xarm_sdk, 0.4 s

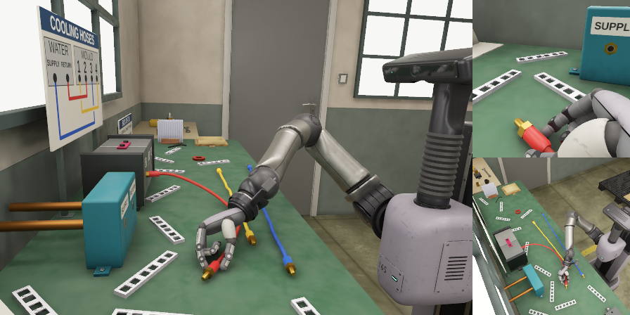R 522 75 871, 8 74 -67, 100 -9 3, 10, tips 14 23 105, 13 54 106, 5 37 62, -8 34 56. Base. Camera 565 587 1184, -14 -96 -23, -99 14 4
arm.set_servo_cartesian([521.6, 74.6, 871.0, 177.7, -48.0, 86.6])
arm.set_gripper_position(103)
arm.move_thumb(13.7, 22.8, 104.5)
arm.move_index(12.7, 53.8, 105.6)
arm.move_middle(5.1, 36.5, 62.4)
arm.move_ring(-8.2, 33.8, 55.6)
base.move(0.0, 0.0, 0.0)

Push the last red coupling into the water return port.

arm.set_servo_cartesian([521.7, 74.8, 869.4, 177.7, -48.0, 86.5])
arm.set_gripper_position(0)
arm.move_thumb(13.7, 35.2, 101.4)
arm.move_index(15.0, 39.6, 101.6)
arm.move_middle(5.1, 36.5, 61.4)
arm.move_ring(-8.2, 33.8, 54.6)
